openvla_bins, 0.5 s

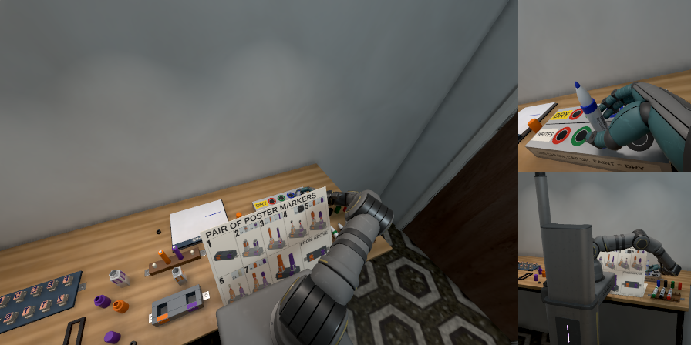R 171 119 873, -88 47 6, -30 -66 69, 32, tips 13 17 105, 20 61 105, 5 62 105. Base. Camera 763, 0 -72 -69

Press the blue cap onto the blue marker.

164 125 118 146 132 101 101 128 128 128 128 128 128 128 128 128 128 128 128
